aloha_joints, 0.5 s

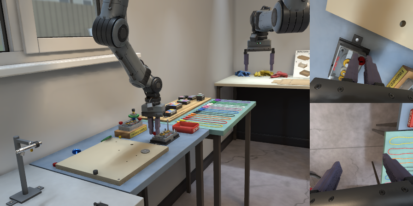R joints 16 -5 -17 81 -1 -98 19, 507 -95 1099, 0 0 -100, 0 100 0, 94. L joints -17 12 -1 74 -21 -56 26, 258 315 851, 0 0 -100, -9 100 0, 18. Torso joints 763. Base. Camera -828 -188 1239, 89 40 -21, 40 -91 -6
[-0.290, 0.213, -0.011, 1.299, -0.358, -0.976, 0.457, 0.19, 0.284, -0.091, -0.295, 1.407, -0.015, -1.705, 0.323, 1.00, 0.763, 0.000, 0.000, 0.000]

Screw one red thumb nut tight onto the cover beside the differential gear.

[-0.177, 0.490, -0.401, 1.274, -0.546, -0.824, -0.065, 0.00, 0.284, -0.091, -0.295, 1.407, -0.015, -1.705, 0.323, 1.00, 0.763, 0.000, 0.000, 0.000]
